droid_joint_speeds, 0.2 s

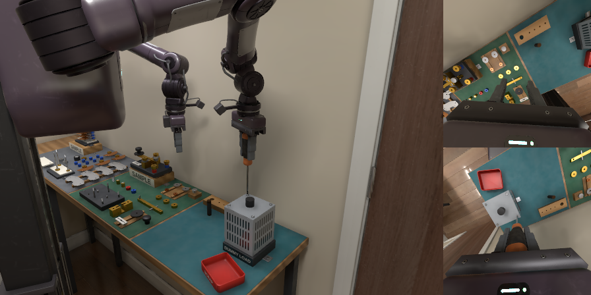R joints 105 -10 -124 77 -57 23 -10, 470 84 293, 0 0 -100, -15 99 0, 29. L joints 95 84 -121 125 -68 -15 -57, 316 341 247, 0 0 -100, -9 -100 0, 44. Torso joints 943. Base. Camera 116 -721 647, 30 88 -36, 94 -33 -1

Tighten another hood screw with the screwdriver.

[-0.28, 0.12, 0.37, -0.13, -0.41, -0.29, 1.49, 1.00, 0.00, -0.01, 0.00, -0.01, 0.00, 0.01, 0.00, 0.60, 0.000, 0.000, 0.000, 0.00]
